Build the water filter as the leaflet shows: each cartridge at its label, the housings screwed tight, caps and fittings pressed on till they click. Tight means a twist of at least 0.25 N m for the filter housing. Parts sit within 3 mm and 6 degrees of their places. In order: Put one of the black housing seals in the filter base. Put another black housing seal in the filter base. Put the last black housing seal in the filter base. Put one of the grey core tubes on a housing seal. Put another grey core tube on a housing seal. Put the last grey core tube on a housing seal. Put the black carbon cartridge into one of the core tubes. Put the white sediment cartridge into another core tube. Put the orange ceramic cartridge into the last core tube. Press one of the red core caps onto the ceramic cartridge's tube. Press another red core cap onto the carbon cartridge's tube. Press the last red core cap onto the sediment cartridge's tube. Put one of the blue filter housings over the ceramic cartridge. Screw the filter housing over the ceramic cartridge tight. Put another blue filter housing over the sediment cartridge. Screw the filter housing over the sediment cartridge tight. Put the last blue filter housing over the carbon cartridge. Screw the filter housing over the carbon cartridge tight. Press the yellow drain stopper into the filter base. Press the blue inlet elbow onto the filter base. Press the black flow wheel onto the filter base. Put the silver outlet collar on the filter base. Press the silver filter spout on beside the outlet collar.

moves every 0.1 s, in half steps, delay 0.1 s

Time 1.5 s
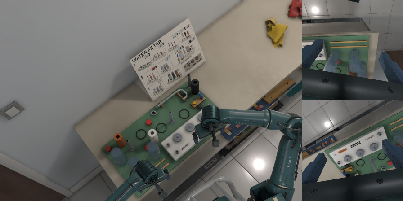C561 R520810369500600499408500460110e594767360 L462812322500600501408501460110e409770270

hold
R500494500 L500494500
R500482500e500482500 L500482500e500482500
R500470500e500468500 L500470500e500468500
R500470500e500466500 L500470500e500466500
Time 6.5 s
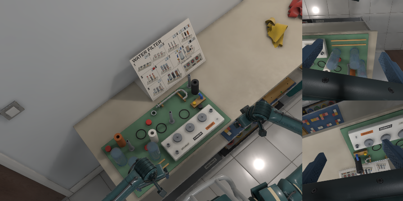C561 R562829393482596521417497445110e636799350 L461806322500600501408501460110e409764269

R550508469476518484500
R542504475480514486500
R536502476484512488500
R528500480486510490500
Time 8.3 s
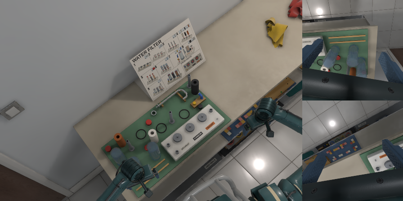C561 R576830384500600500408500460110e637801349 L449811324505600504406506465110e401777266

L388556481500498502500e475578442
L390556469498496504500e483572438
L398554461496494506500e491560436
L413546457494494508500e497546442
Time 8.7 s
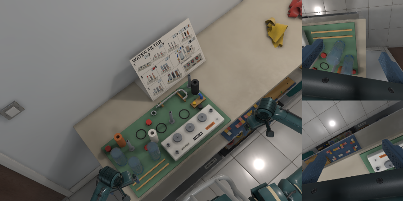C561 R576830384500600500408500460110e637800349 L426822321505600504407506464110e395794254

L434534461494494508500e501530454
L458520471496496506500e502514470
L480510486e502506486
L494502496498500502500
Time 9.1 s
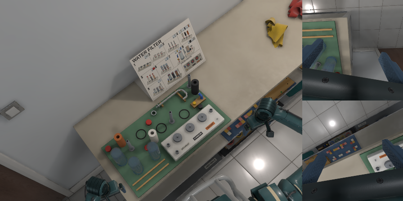C561 R576830384500600500408500460110e637801349 L412830313501600501408501460110e395801244

hold
hold
hold
B501499501
B502495503
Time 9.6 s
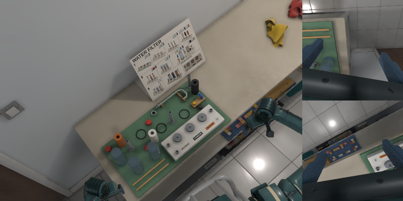C561 R576830384500600500408500460110e637801349 L411830312500600500408500460110e395801244

B504490506
B506485509
B509480513
B511476515
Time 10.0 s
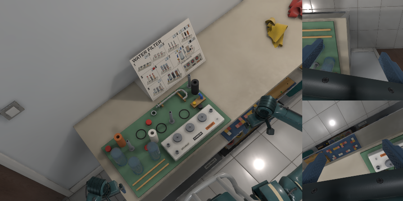C561 R577830387500600500409500459110e638801353 L413830313500600500409500459110e398801245

B512472518
B514469520
R500500500 B515466522
B516464523
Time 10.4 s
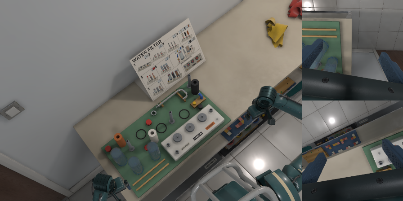C561 R579830399500600500411500454110e642801368 L419830316500600500411500454110e408801247

B517462524
B517462524
B517462524
B517462524
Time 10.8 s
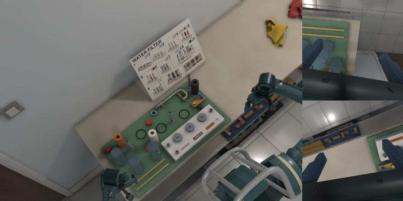C561 R581830415500600500414500448110e646801388 L427830322500600500414500448110e420801251

B517463524
B516465522
B514468520
B513471518
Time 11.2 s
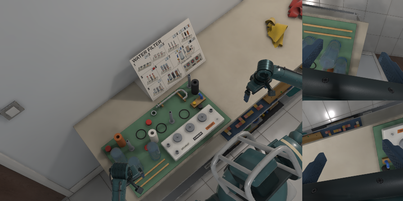C561 R582830431500600500418500443110e649801408 L435830327500600500418500443110e433801257

B511475516
B509479514
B507483511
B506488508
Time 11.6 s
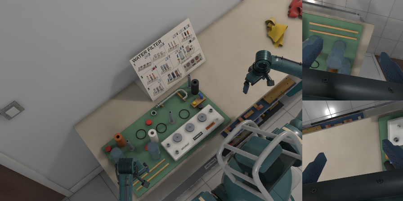C561 R582831442500600500421500439110e650801422 L440830331500600500421500439110e441801261

B503493504
hold
hold
hold
